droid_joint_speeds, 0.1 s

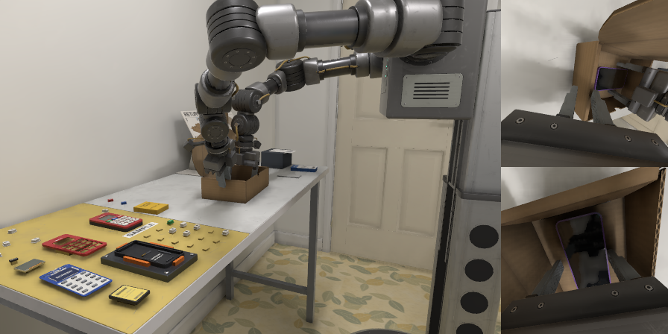R joints 84 -1 -114 68 -64 -1 72, 575 -39 22, 9 0 -100, -100 3 -9, 81. L joints 88 32 -116 92 -32 8 -33, 568 118 75, 10 -54 -84, -11 -84 53, 26. Torso joints 783. Base. Camera 185 1013 308, 31 -93 -20, -95 -32 0

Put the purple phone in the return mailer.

[0.04, 0.03, -0.18, 0.25, 0.25, -0.40, 0.21, 0.51, -0.03, -0.01, -0.01, -0.04, 0.02, 0.01, -0.03, 0.77, 0.015, 0.000, 0.000, 0.00]
